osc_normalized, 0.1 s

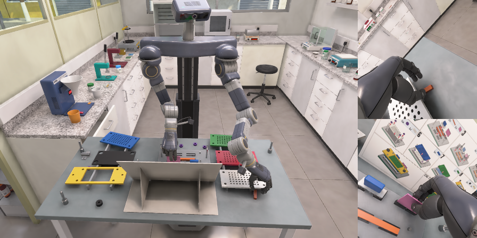R 421 -74 89, 0 0 -100, 100 -1 0, 0, tips 15 39 124, 23 53 125, 6 52 125, -10 43 56, -22 42 51. L 591 314 60, 0 0 -100, -28 -96 0, 26, tips 15 -27 124, 24 -67 125, 7 -67 126, -10 -40 66, -21 -39 59. Base. Camera 1283 -4 854, -85 -4 -52, -3 100 -2

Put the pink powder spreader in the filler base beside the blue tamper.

[-0.002, 0.000, -0.014, -0.008, -0.017, 0.014, 1.00, 0.000, 0.000, 0.000, 0.000, 0.000, 0.000, 0.000, 0.000, 0.000, 0.000, 0.000, 0.000, 0.000, 0.000, 0.000, 0.000, 0.000, 0.000, 0.000, 0.000, 0.000, 0.47, 0.000, 0.000, 0.000, 0.000, 0.000, 0.000, 0.000, 0.000, 0.000, 0.000, 0.000, 0.000, 0.000, 0.000, 0.000, 0.000, 0.000, 0.000]
